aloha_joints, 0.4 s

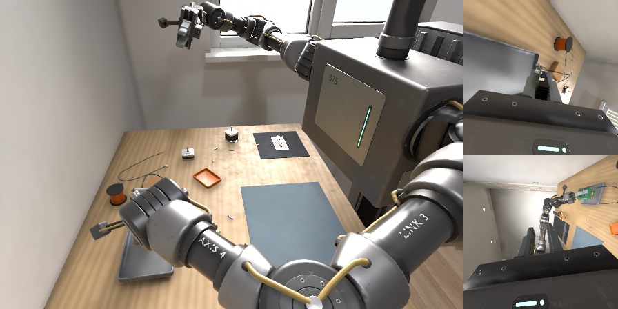R joints 114 86 -94 110 -18 51 -11, 465 -342 1196, 29 95 -11, 24 -18 -95, 24. L joints 80 24 -81 84 -49 2 147, 632 6 875, 21 -69 -69, -8 -71 70, 17. Torso joints 636. Base. Camera 531 492 1367, -20 -79 -57, -97 25 0
[1.392, 0.419, -1.411, 1.474, -0.854, 0.043, 2.574, 0.16, 1.992, 1.502, -1.641, 1.923, -0.319, 0.886, -0.194, 0.22, 0.636, 0.000, 0.000, 0.000]

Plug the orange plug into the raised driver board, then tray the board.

[1.384, 0.415, -1.416, 1.458, -0.854, 0.047, 2.564, 0.00, 1.992, 1.502, -1.641, 1.922, -0.319, 0.886, -0.194, 0.22, 0.636, 0.000, 0.000, 0.001]
